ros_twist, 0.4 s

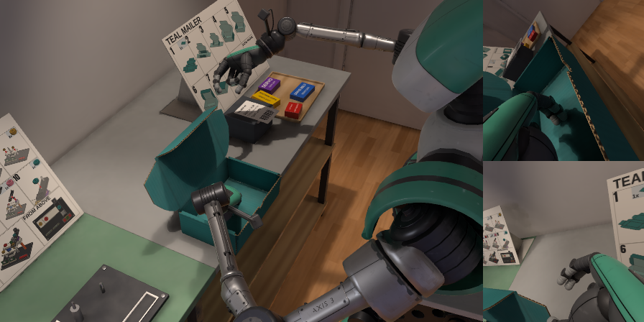R 631 -231 956, -8 84 -54, 98 -2 -18, 45, tips 15 17 124, 24 76 125, 7 77 125, -10 40 66, -22 39 60. L 509 32 758, 25 -2 -97, -4 100 -3, 61, tips 12 -9 124, 22 -85 125, 6 -85 125, -10 -40 64, -21 -39 58. Base. Camera 84 734 1635, 36 -68 -64, -89 -46 -1

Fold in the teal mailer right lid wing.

right_twist: {linear: {x: -0.032, y: 0.071, z: -0.136}, angular: {x: 0.01, y: 0.12, z: 0.00}}
right_gripper: {position: 0.045}
right_thumb: {thumb_x: 0.000, thumb_y: 0.000, thumb_z: 0.000}
right_index: {index_x: 0.000, index_y: 0.000, index_z: 0.000}
right_middle: {middle_x: 0.000, middle_y: 0.000, middle_z: 0.000}
right_ring: {ring_x: 0.000, ring_y: 0.000, ring_z: 0.000}
right_little: {little_x: 0.000, little_y: 0.000, little_z: 0.000}
left_twist: {linear: {x: 0.000, y: 0.000, z: 0.000}, angular: {x: 0.00, y: 0.00, z: 0.00}}
left_gripper: {position: 0.061}
left_thumb: {thumb_x: 0.000, thumb_y: 0.000, thumb_z: 0.000}
left_index: {index_x: 0.000, index_y: 0.000, index_z: 0.000}
left_middle: {middle_x: 0.000, middle_y: 0.000, middle_z: 0.000}
left_ring: {ring_x: 0.000, ring_y: 0.000, ring_z: 0.000}
left_little: {little_x: 0.000, little_y: 0.000, little_z: 0.000}
cmd_vel: {linear: {x: 0.000, y: 0.000}, angular: {z: 0.000}}
